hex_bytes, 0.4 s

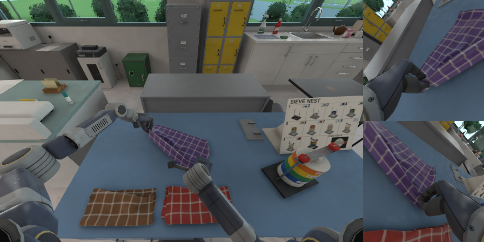R 77 617 282, 0 100 0, 37 0 93, 0, tips 16 45 122, 22 59 126, 4 59 126, -13 51 122, -28 52 109. L -190 572 513, 0 100 0, -71 0 -71, 0, tips 17 -39 126, 22 -52 126, 7 -51 127, -13 -47 122, -28 -49 109. Base. Head 0 44. Camera 1442, 0 70 72, 100 0 0

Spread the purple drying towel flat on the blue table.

800800800800800800FFF800800800800800800800800800800800800800800800800800800800800800FF8800800800800800800800800800800800800800800800800800800800800
